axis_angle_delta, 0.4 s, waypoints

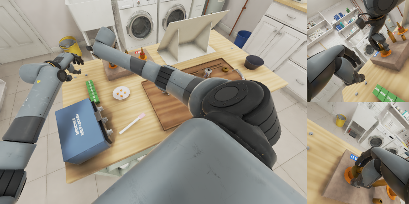R 759 -260 88, -1 3 -100, 91 -42 -2, 42, tips 15 16 124, 26 75 125, 6 75 124, -14 42 56. L 745 -79 147, 33 -33 -88, -62 63 -47, 32, tips 17 -23 124, 26 -71 125, 6 -71 124, -15 -71 121. Base. Head -40 57. Camera 104 -46 588, 42 -36 -83, -65 -76 0

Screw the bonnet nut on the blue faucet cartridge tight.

right position: -0.1 0.0 0.0; rotation: 0.02 -0.03 1.00 45.3; gripper: 4.2; thumb: 0.1 0.1 0.0; index: 0.0 0.0 0.0; middle: 0.0 0.0 0.0; ring: 0.0 -0.2 0.8
left position: 0.0 0.0 0.0; gripper: 3.2; thumb: 0.0 0.0 0.0; index: 0.0 0.0 0.0; middle: 0.0 0.1 0.0; ring: 0.0 0.0 0.0
base: 0.0 0.0 0.0
